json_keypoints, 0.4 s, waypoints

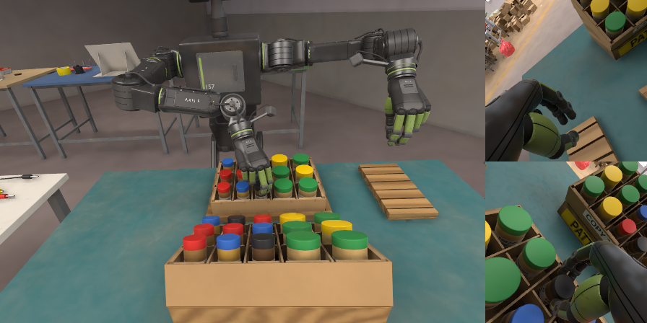R 491 130 879, 1 3 -100, 91 42 3, 32, tips 15 22 124, 24 69 126, 6 68 126, -10 42 56, -22 42 51. L 481 457 1004, 0 -1 -100, -100 0 0, 15, tips 15 -32 124, 24 -62 126, 7 -62 125, -10 -41 66, -21 -39 59. Base. Camera 1088 138 1317, -85 -7 -51, -4 100 -7
{"right": {"points": [489.3, 126.5, 998.4, 467.5, 119.4, 877.8, 514.5, 141.2, 879.2], "thumb": [15.4, 21.8, 124.4], "index": [23.8, 69.3, 125.6], "middle": [5.9, 68.1, 125.7], "ring": [-10.0, 42.3, 56.1], "little": [-21.9, 41.9, 50.6]}, "left": {"points": [481.2, 458.3, 1124.2, 463.2, 457.5, 1004.3, 498.1, 457.3, 1004.2], "thumb": [15.0, -31.8, 124.2], "index": [24.0, -61.7, 125.6], "middle": [6.7, -61.6, 125.3], "ring": [-10.2, -40.6, 66.0], "little": [-21.4, -38.8, 59.3]}, "base": [0.0, 0.0, 0.000]}

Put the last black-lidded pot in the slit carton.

{"right": {"points": [489.3, 126.6, 998.2, 465.0, 118.2, 877.5, 517.0, 142.2, 878.9], "thumb": [15.3, 20.6, 123.4], "index": [23.8, 72.8, 125.5], "middle": [6.0, 73.0, 125.6], "ring": [-10.0, 42.3, 59.1], "little": [-21.9, 39.9, 54.6]}, "left": {"points": [481.3, 458.4, 1124.2, 463.3, 457.7, 1004.3, 498.1, 457.5, 1004.1], "thumb": [15.0, -31.8, 124.4], "index": [23.9, -62.3, 125.7], "middle": [7.3, -62.0, 124.4], "ring": [-10.3, -40.5, 65.0], "little": [-20.6, -39.0, 59.5]}, "base": [0.1, 0.0, 0.000]}
